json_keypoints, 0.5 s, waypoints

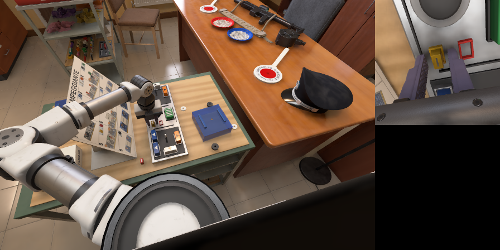R 705 28 53, 0 0 -100, 0 -100 0, 28. Base. Camera 239 -18 674, 54 -15 -83, -26 -97 0
{"arm": {"points": [705.5, 27.9, 173.1, 705.3, 52.1, 53.1, 705.4, 4.4, 53.0]}, "base": [0.0, 0.0, 0.000]}

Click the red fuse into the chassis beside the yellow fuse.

{"arm": {"points": [686.1, 36.4, 213.2, 686.1, 60.2, 93.2, 686.8, 12.4, 93.2]}, "base": [-0.1, 0.4, 0.000]}
